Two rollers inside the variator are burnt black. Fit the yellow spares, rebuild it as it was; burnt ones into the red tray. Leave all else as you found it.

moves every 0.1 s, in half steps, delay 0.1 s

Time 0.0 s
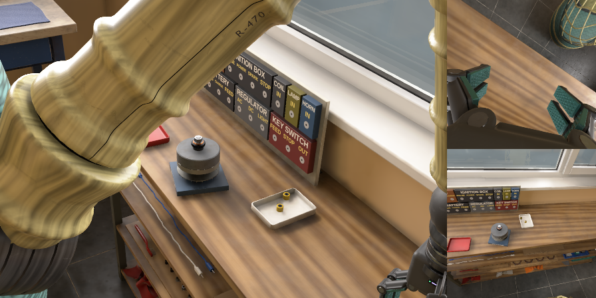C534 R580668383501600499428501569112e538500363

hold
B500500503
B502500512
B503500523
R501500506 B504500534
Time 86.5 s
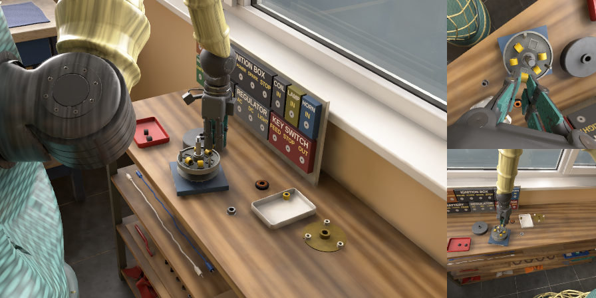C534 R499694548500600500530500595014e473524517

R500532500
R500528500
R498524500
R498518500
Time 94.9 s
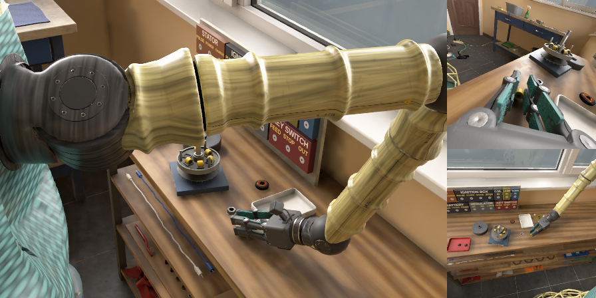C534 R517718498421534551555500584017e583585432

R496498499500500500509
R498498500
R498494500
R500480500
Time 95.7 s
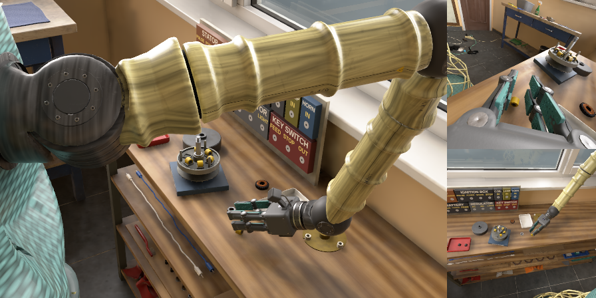C534 R516711498419548532536499593026e579570443

R502498500487432448508e445416603
R502498500494438450500e442424596
R502498502499444455500e437432595
R501498504503448460500
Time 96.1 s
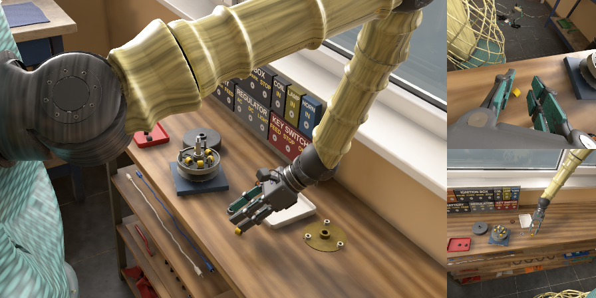C534 R517711498435576495491499600034e567554463

R501500506507448459500
R501500506511446457500
R501500504517444459500
R503500505523440458500
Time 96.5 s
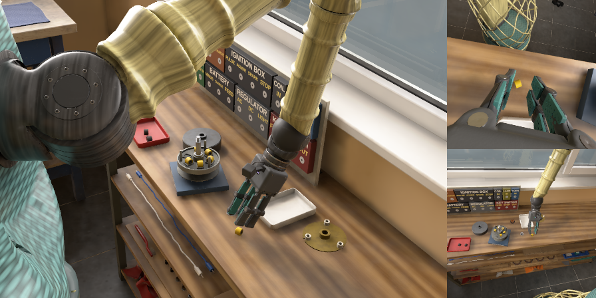C534 R517711499466592483453499588034e546540486

R505502507530436457500
R502506509536434459500
R498504508531444468500
R497500503517470485500
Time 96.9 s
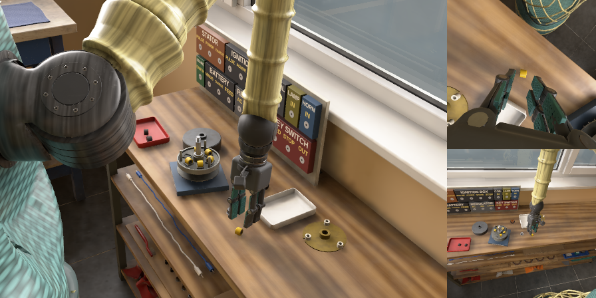C534 R518712501498600498418500557034e520534505

R500500500
hold
hold
hold
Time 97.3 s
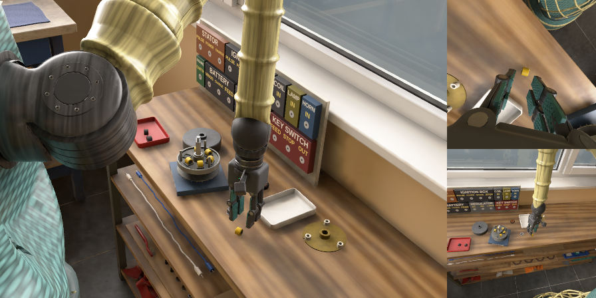C534 R518712501499600500416499554034e519534506

hold
hold
R498500500
hold
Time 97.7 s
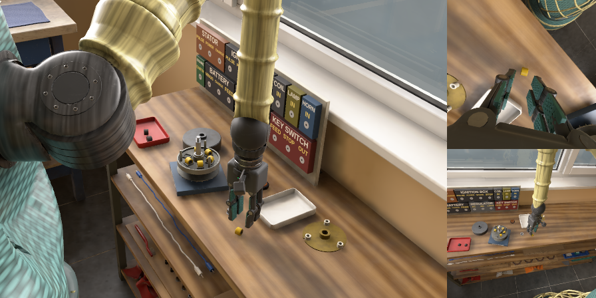C534 R518712501499600500416499554034e518534506

hold
R498498500500500498500
R498500498500500498487
R497514495500498500500
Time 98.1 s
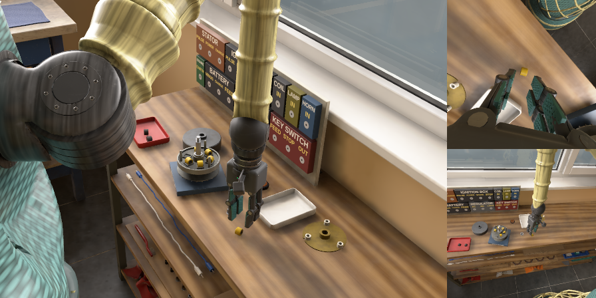C534 R517712501500600500416500554032e517534507

R493526494500496500500
R495528495
R497522497
R498512500
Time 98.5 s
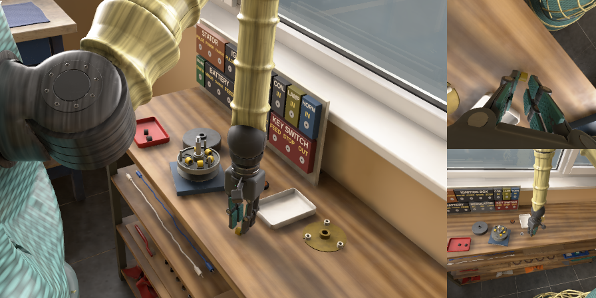C534 R517718500500600500415500553021e517539509

hold
hold
R500500500500500500491
R500500500
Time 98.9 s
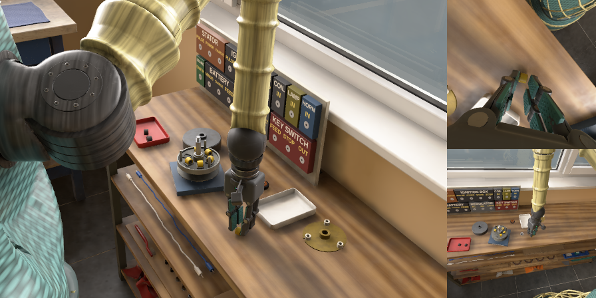C534 R517719500500600500415500553021e517541510

hold
hold
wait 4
R502498500
hold
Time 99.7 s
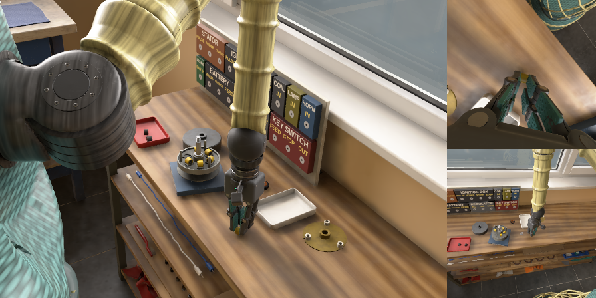C534 R517719500500600500415500553014e518541510

hold
hold
R498470500500492500500
R498436502500480500500
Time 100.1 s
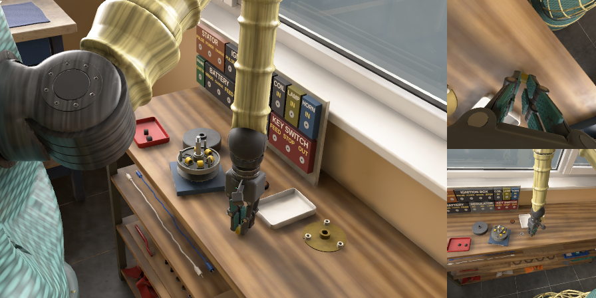C534 R517718500500600500415500552014e518541510

R492408507500466500500
R487396514500456500500
R481400521500450500500
R477414530500450500500
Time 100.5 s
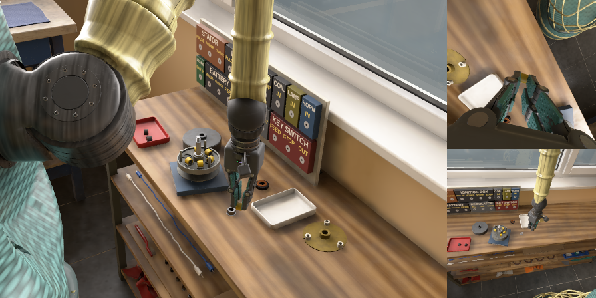C534 R515695503500600501403500522014e512517499

R474430537498452500500
R470444547498454500500
R462462555500454500500
R456476562500452500500e491488494
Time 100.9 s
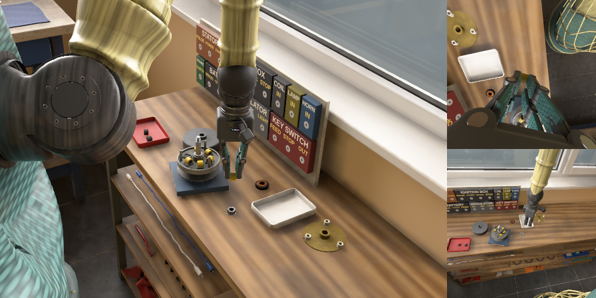C534 R509684511500600500400500491014e507508493

R447490575500444500500e497504505
R440496589500436500500e499516516
R432500598500430502500e504524521
R429500601502430502500e511532523
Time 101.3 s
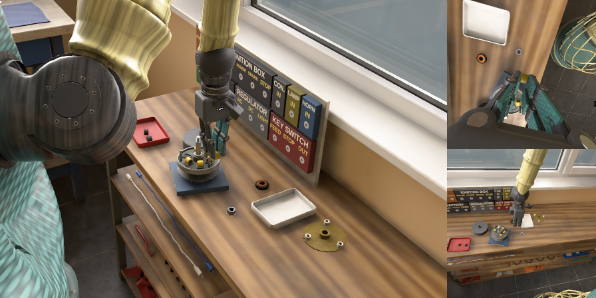C534 R495682531500600499418500443014e505509495

R430500599502434500500e515538524
R435502592502440500500e515542528
R447518576502450502500
R459536559502462502500
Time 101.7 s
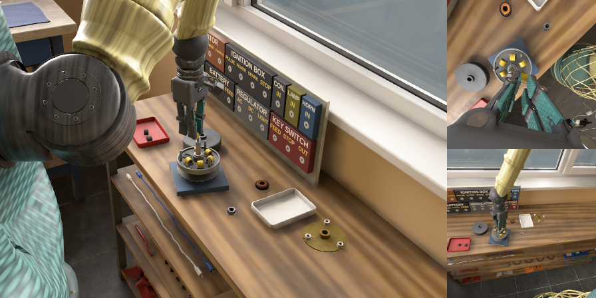C534 R481683551500600500452500412014e507518502

R476550536502472500500
R488550516502480500500
R495532503502490500500
hold
